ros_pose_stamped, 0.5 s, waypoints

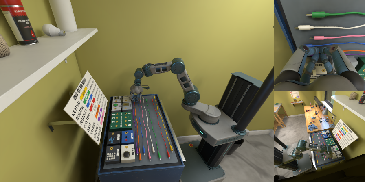R 590 -306 992, 15 -2 -99, 81 58 11, 7, tips 0 -13 157, 13 0 157, 0 13 157, -13 0 157. Base. Camera 771 561 1676, -19 -81 -55, -97 23 -1
pose: {position: {x: 0.5903, y: -0.3059, z: 0.9924}, orientation: {x: 0.460, y: 0.885, z: 0.026, w: 0.072}}
gripper: {position: 0.0066}
thumb: {thumb_x: 0.0000, thumb_y: -0.0126, thumb_z: 0.1567}
index: {index_x: 0.0126, index_y: 0.0000, index_z: 0.1568}
middle: {middle_x: 0.0000, middle_y: 0.0130, middle_z: 0.1574}
ring: {ring_x: -0.0130, ring_y: 0.0000, ring_z: 0.1572}
base: {forward: 0.0000, left: 0.0000, turn_left: 0.000}

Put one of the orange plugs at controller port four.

pose: {position: {x: 0.5906, y: -0.3061, z: 0.9941}, orientation: {x: 0.460, y: 0.885, z: 0.026, w: 0.072}}
gripper: {position: 0.0000}
thumb: {thumb_x: 0.0000, thumb_y: -0.0031, thumb_z: 0.1516}
index: {index_x: -0.0030, index_y: 0.0000, index_z: 0.1483}
middle: {middle_x: 0.0000, middle_y: -0.0036, middle_z: 0.1480}
ring: {ring_x: 0.0031, ring_y: 0.0000, ring_z: 0.1482}
